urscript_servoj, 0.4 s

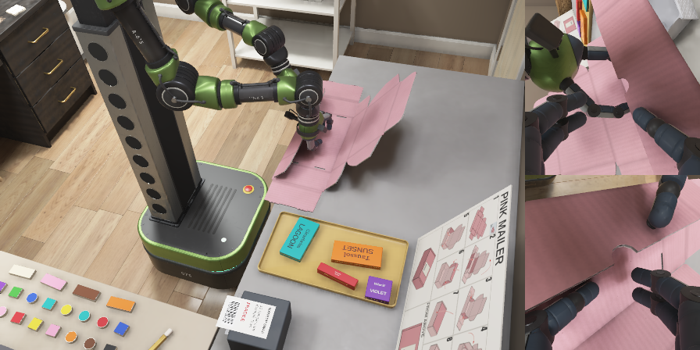R joints -16 9 84 -5 -95 -63, 519 -29 29, 12 56 -82, 15 81 57, 33, tips 0 -23 144, 12 28 146, -12 28 146. L joints -24 -19 108 0 -60 -23, 463 11 82, 71 -59 -37, -15 39 -91, 47, tips 0 30 144, 12 -35 147, -12 -34 147. Torso joints 694. Base. Camera 818 -1085 1096, -29 60 -75, 93 35 -9
servoj([-0.2824, 0.1631, 1.4581, -0.0823, -1.6542, -1.0990]) # right
rq_move(188) # right
set_thumb([0.000, -0.023, 0.144]) # right
set_index([0.012, 0.028, 0.146]) # right
set_middle([-0.012, 0.028, 0.146]) # right
servoj([-0.4209, -0.3253, 1.8904, 0.0010, -1.0489, -0.3964]) # left
rq_move(159) # left
set_thumb([0.000, 0.030, 0.144]) # left
set_index([0.012, -0.035, 0.147]) # left
set_middle([-0.012, -0.034, 0.147]) # left
set_torso([0.694])
set_base([0.000, 0.000, 0.0000])

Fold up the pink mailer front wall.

servoj([-0.2807, 0.1609, 1.4284, -0.0780, -1.6292, -1.0990]) # right
rq_move(112) # right
set_thumb([0.000, -0.060, 0.146]) # right
servoj([-0.4130, -0.4391, 2.0168, -0.0292, -1.1403, -0.3515]) # left
rq_move(149) # left
set_thumb([0.000, 0.036, 0.146]) # left
set_torso([0.693])
